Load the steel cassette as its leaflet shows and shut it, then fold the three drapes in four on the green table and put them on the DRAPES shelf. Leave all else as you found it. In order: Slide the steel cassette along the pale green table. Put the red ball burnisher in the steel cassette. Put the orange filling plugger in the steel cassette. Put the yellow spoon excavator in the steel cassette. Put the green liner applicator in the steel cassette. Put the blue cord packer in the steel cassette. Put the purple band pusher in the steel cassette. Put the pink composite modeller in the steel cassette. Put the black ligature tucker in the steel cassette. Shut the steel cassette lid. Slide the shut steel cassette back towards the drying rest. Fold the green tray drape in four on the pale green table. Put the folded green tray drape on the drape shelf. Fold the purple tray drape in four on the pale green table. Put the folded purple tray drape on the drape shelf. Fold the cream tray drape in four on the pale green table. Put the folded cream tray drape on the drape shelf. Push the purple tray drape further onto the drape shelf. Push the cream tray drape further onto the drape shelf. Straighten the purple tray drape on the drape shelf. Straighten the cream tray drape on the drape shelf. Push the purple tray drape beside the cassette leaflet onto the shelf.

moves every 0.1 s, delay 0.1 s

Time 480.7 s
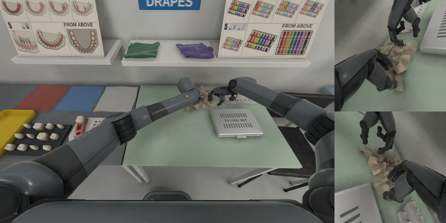C552 R576645386501600500434501575042t517517623i526576624m506576625r487540566e606568286 L537644384500600500444500417042t517483623i526424625m506424625r487460567e460586301 E500552

Rt500501500 Lt500499500
R500500500501499500500i500499500m500499500 L499501499t500495500i500502500m500502500r500500499
R500500499502498501500t500503500i500498500m500498500 L499501498501499500500t500497500
R500500499502498501500t500503500i500499500 L498501497502499499500i500501500
R501500499503497501500t501508499i500497500m500496499r500500498 L497501497503499498500t500494499i500503500m500504499r500500498
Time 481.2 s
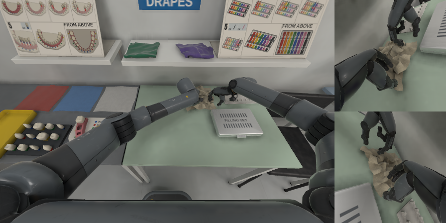C552 R576645386500600501433499574040t517519623i526575624m506575625r487540566e607568286 L537645383500600500445500416037t517480623i526426625m506426625r487460566e460586301 E500552

R501501499505495502500t500503500i500496500m500497500r500500501 L495502497503499498500t500496500i500504500m500505500r500500501
R501501500505495502500t500503500i500498500m500498500r500500501 L496502496503499498500i500504500r500500501
R501501500505495502500t500499500i500499500m500499500 L496502495503499497500t500498500i500504500m500504500
R501501499506494503500t500503500i500496500m500495500 L496502495504499497500t500495500i499507500m500505500
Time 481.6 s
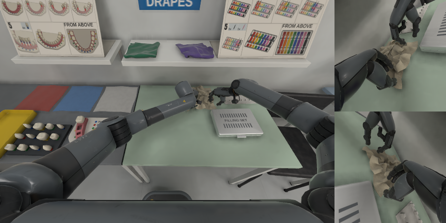C552 R576645386498600507429493570032t517523623i526572624m506572624r487540567e607570284 L536645382503600505446506416029t517476623i526429624m506430624r487460566e455590299 E500552

R502502499506494503500 L495503495504499498500t500492500i500504500
R502501499505494502500i500496500m500495500 L496504495503499498500t500497500i500505500m500504500
R501501499505494502500t500503500i500496500m500495500 L497505497502499498500t500497500i500505500m500505500
R501502499505494502500t500503500i500496500m500495500 L498506499t500497500
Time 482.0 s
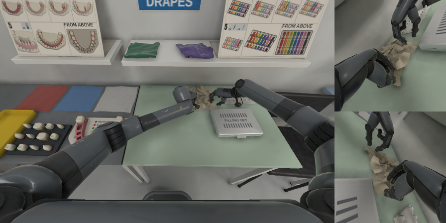C552 R577646386493599516423485562025t517526623i525568624m506567624r487540567e608573282 L534646380506599511448512416018t517470623i525435625m506435624r487460567e450594297 E500552

R501502499506494502500i500496500m500495500 L499506500m500503500
R501502499505495502500t500503500i500496500 L500506500t500498500
R501505500503497502500t500503500i500496500m500498500 L500506499t500494498i500504499m500504499r500500498
R500507500502498501500t500503500 L500506499t500499500i500501500m500501500r500501500
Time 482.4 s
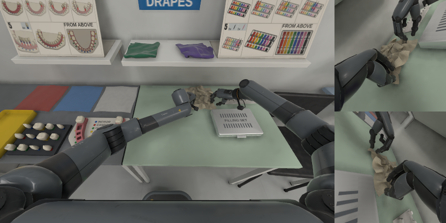C552 R577647386488597523419478554017t517529623i525564624m506561624r487540567e607576281 L534649380507599511448513415011t517467623i525439625m506439624r487460567e450596296 E500552

R500508499t500504500i500498500e497502503 L500507500t500494498i500503499m500503499r500500499
R500508500t500503499m500498499r500500499 L500507500t500502500i500499500m500499500r500500501
R500507500t500501500m500499500r500500499 L500506500t500502501m500499501
R500506500t500502500i500499500m500498500 L500504500i500498501m500498501
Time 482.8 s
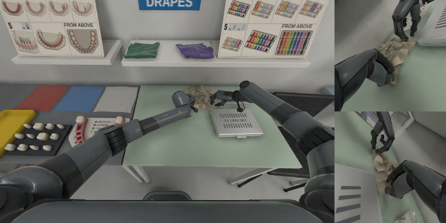C552 R577650386487596524418476552011t517533623i525561624m506560624r487540567e605578282 L534652380507599511448513415004t517463622i525442624m506442624r487460566e451596295 E500552

R500503500t500507498i500496499m500497499r500500498 L500503500
R500502500t499500500i500499500m500499500r500500501
Rt500498501i500501501m500502501r500500501 L500501500
Ri500502501m500503501
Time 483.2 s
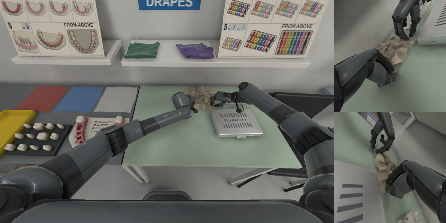C552 R577652386487596524418476552004t517537622i525558624m506557624r487540565e604579282 L534654380507599511448513415010t517466624i525440625m506440625r487460567e452596295 E500552

Ri500501500
hold
hold
R500501500 L499500499501501500500
R499502500
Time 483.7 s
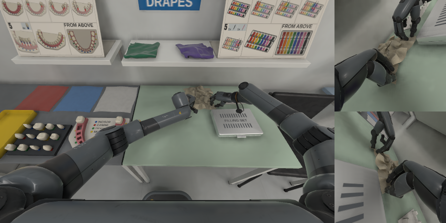C552 R577652386487596524418476552010t517533624i525560625m506560625r487540567e604579282 L534654380507599511448513415010t517466624i525440625m506440625r487460567e452596295 E500552

R499502500499499500500 L499501500
R499502500 L500502501
R500503501500500500500
R500502500 L501502500
